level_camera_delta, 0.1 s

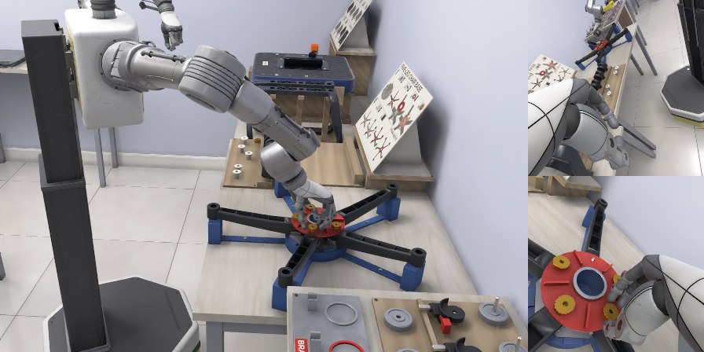R 157 739 1166, 0 100 -1, 98 0 21, 27, tips 15 29 134, 26 72 136, 6 72 136, -11 43 71. L -361 528 2119, 0 100 0, -54 0 84, 4, tips 17 -36 122, 19 -66 124, 7 -47 80, -11 -43 71. Base. Camera 1620, 2 46 89, 100 -4 0

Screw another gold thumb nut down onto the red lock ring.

R500506501501497500499t499499500i500500500m500500500r500500500 L500500500500500500499t500500500i500500500m500500500r500500500 B500500500
